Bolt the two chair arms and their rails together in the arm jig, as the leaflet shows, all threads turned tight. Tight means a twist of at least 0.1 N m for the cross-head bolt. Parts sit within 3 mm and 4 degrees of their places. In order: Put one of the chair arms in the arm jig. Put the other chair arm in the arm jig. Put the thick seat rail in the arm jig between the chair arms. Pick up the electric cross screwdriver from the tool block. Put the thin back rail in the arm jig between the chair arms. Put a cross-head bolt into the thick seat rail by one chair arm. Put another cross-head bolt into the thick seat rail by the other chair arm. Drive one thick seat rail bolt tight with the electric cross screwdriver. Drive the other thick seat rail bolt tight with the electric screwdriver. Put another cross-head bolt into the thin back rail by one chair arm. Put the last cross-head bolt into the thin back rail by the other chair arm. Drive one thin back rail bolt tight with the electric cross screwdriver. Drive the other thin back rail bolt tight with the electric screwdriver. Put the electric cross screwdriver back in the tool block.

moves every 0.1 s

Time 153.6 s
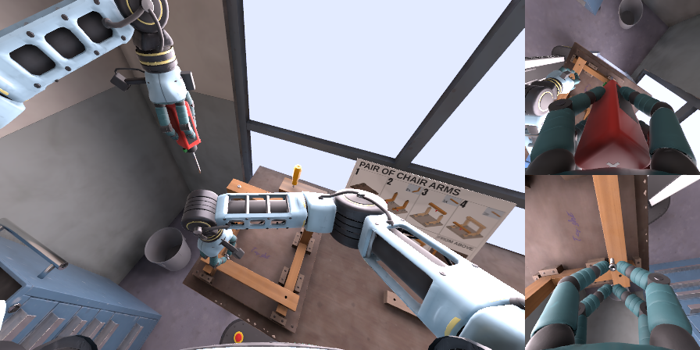C549 R467636295502600499445500416008t519489632i519513631m481507630r481492631e546580290 L455562339499600500485500599016t519516630i519483630m481482630r481518630e404529286 E500549

R443520513501487502500 Li505543466m505543469r505456466
R463522509 Li505543467m505543469r505456466
R480521505502495503500 Li505543467m505543469r505456466
R492517503e491500496 Li505543466m505543469r505456466
Li505543466m505543469r505456466
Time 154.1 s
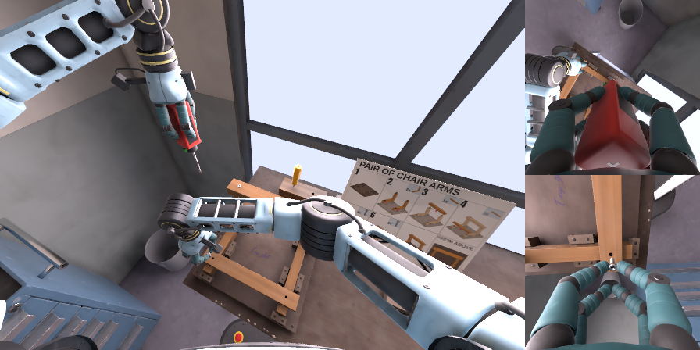C549 R455643298501600500453500412008t519489632i519513631m481507630r481492631e530579285 L455562339499600500485500599016t519516630i519483630m481482630r481518630e404529287 E500549

R501505500 Li505543466m505543469r505456466
Li505543466m505543469r505456466
Li505543466m505543469r505456466
Li505543466m505543469r505456466
Li505543466m505543469r505456466
Li505543466m505543469r505456466
Li505543466m505543469r505456466
R503500499 L504498498i505543466m505543469r505456466
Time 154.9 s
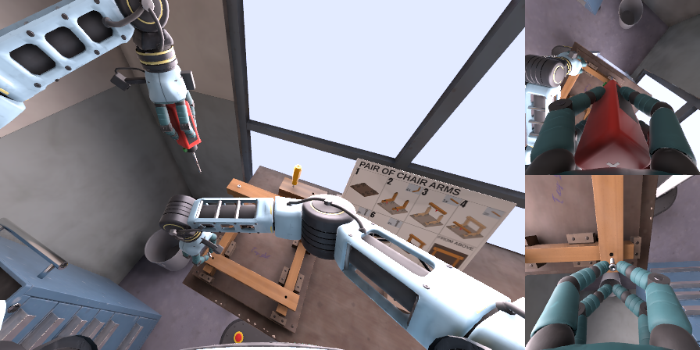C549 R455644299500600500453500412008t519489632i519513631m481507630r481492631e530578286 L455562339499600500485500599016t519516630i519483630m481482630r481518630e404529287 E500549

L505498498i505543466m505543469r505456466
Li505543466m505543469r505456466
Li505543466m505543469r505456466
R502499499 Li505543466m505543469r505456466
Li505543466m505543469r505456466
Li505543466m505543469r505456466
Li505543466m505543469r505456466
R502500499 Li505543466m505543469r505456466
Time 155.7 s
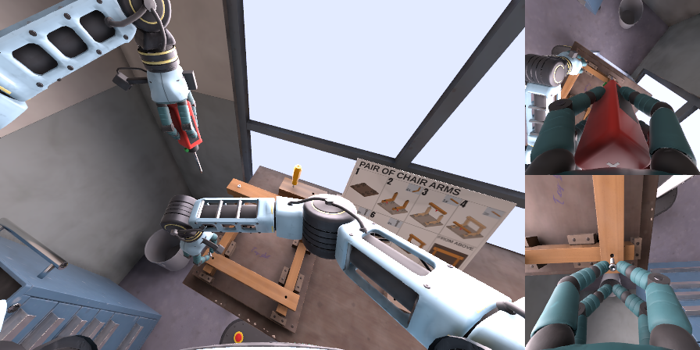C549 R455644299500600500453500412008t519489632i519513631m481507630r481492631e530578286 L456562339499600500485500599016t519516630i519483630m481482630r481518630e405529287 E500549

R503503498499500500500 Li505543466m505543469r505456466
R504505498 Li505543466m505543469r505456466
R503506498498500501500 Li505543466m505543469r505456466
R503505498 Li505543466m505543469r505456466
R502504499 Li505543466m505543469r505456466
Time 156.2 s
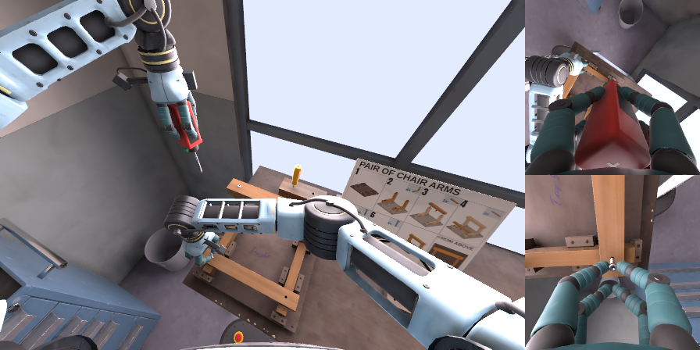C549 R456646298499600498453498412008t519489632i519513631m481507630r481492631e531579286 L456562339499600500485500599016t519516630i519483630m481482630r481518630e405529287 E500549

R501504499 Li505543466m505543469r505456466
R501504499 Li505543466m505543469r505456466
R501503498 Li505543466m505543469r505456466
R501502498 Lt498471484i505543466m505543469r505456466
Li505543466m505543469r505456466
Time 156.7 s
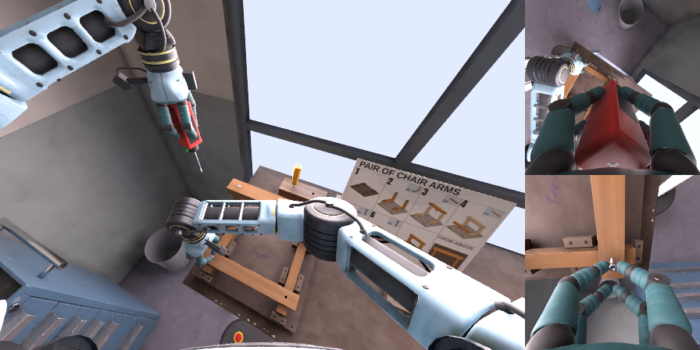C549 R456648298499600498453498412008t519489632i519513631m481507630r481492631e531580285 L456562339499600500485500599016t519516630i519483630m481482630r481518630e405529287 E500549

Li505543466m505543469r505456466
Li505543466m505543469r505456466
Li505543466m505543469r505456466
Li505543466m505543469r505456466
R501500499 Li505543466m505543469r505456466
R501502499 Li505543466m505543469r505456466
R501505499 Li505543466m505543469r505456466
R501507499 Li505543466m505543469r505456466
R502508499 Li505543466m505543469r505456466
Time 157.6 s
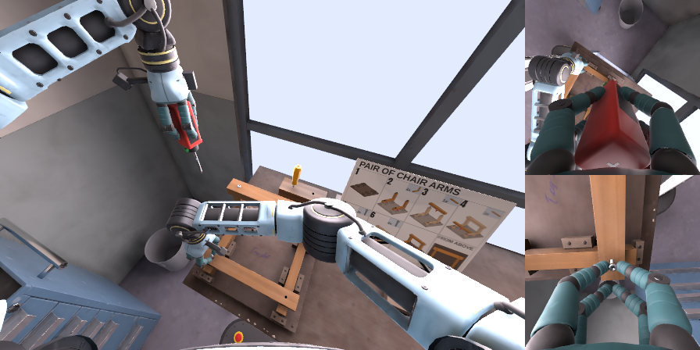C549 R456649298499600498453498412008t519489632i519513631m481507630r481492631e531581285 L456562339499600500485500599016t519516630i519483630m481482630r481518630e405529287 E500549

R501507499 Li505543466m505543469r505456466
R501505499 Li505543466m505543469r505456466
Li505543466m505543469r505456466
Li505543466m505543469r505456466
Li505543466m505543469r505456466
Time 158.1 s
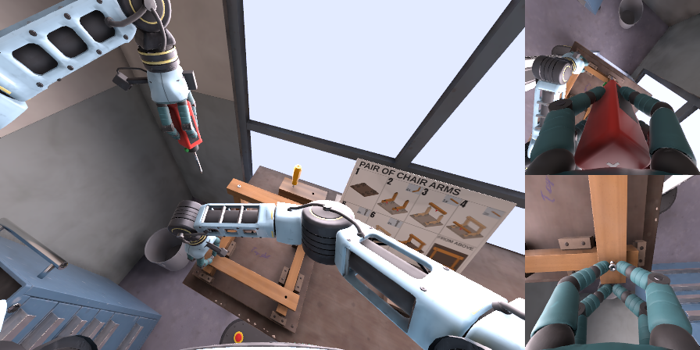C549 R456651299499600498453498412008t519489632i519513631m481507630r481492631e530581284 L456562339499600500485500599016t519516630i519483630m481482630r481518630e405529287 E500549

Li505543466m505543469r505456466
Li505543466m505543469r505456466
Li505543466m505543469r505456466
Ri500498500 Li505543466m505543469r505456466
Rt500501500i500499500 Li505543466m505543469r505456466
Rt500498500i500502500m500502500r500498500 Li505543466m505543469r505456466
R501498498t500495500i500504499m500505500r500495500 Li505543466m505543469r505456466
R501494498t500491499i500508499m500510500r500490500 Li505543466m505543469r505456466
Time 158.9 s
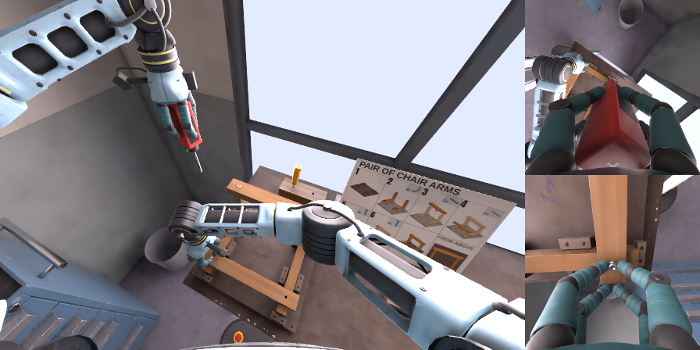C549 R456651298499600498453498412011t519487632i519515632m481509630r481491631e530581284 L456562339499600500485500599016t519516630i519483630m481482630r481518630e405529287 E500549

R502487499t500494499i500505499 Li505543466m505543469r505456466
R505478498500502500500t500497500i500502500m500507501 Li505543466m505543469r505456466
R513470497500504500500 Li505543466m505543469r505456466
R529467494500510499500 Li505543466m505543469r505456466
R552471490500518499500m500501500 Li505543466m505543469r505456466
